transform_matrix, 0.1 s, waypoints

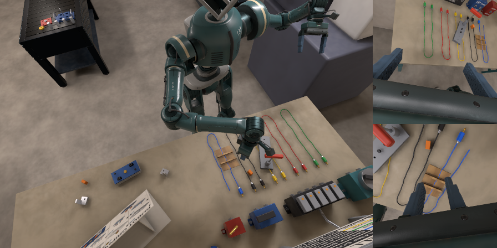R 540 -214 193, 7 -3 -100, 42 -91 6, 36. L 343 339 321, 58 -45 -68, -42 -88 23, 110. Base. Camera 700 -551 1025, -45 22 -87, 55 83 -7
right matrix: 0.907 0.416 0.069 0.540 0.418 -0.908 -0.030 -0.214 0.050 0.056 -0.997 0.193; gripper: 0.036
left matrix: 0.698 -0.420 0.581 0.343 -0.153 -0.879 -0.452 0.339 0.700 0.226 -0.677 0.321; gripper: 0.110
base: 0.000 0.000 0.000

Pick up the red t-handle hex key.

right matrix: 0.816 0.575 0.049 0.569 0.577 -0.817 -0.018 -0.166 0.029 0.043 -0.999 0.186
left matrix: 0.698 -0.420 0.581 0.343 -0.153 -0.879 -0.453 0.339 0.700 0.227 -0.677 0.321
